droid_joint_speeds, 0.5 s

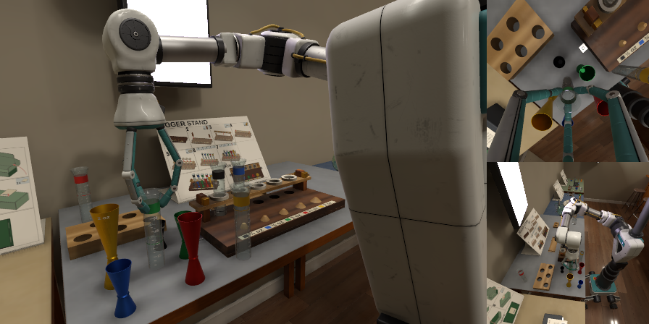R joints 116 10 -97 93 -72 86 71, 448 117 132, 0 0 -100, -98 -18 0, 25, tips 0 -18 198, 17 10 199, -17 10 198. Torso joints 252. Base. Camera -12 303 308, 71 -67 -21, -69 -72 -3

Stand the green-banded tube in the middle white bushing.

[0.07, 0.00, 0.06, -0.05, 0.07, 0.09, -0.03, 0.94, 0.000, 0.000, 0.000, 0.000, 0.000, 0.000, 0.000, 0.000, 0.000, 0.000, 0.000, 0.000, 0.000]
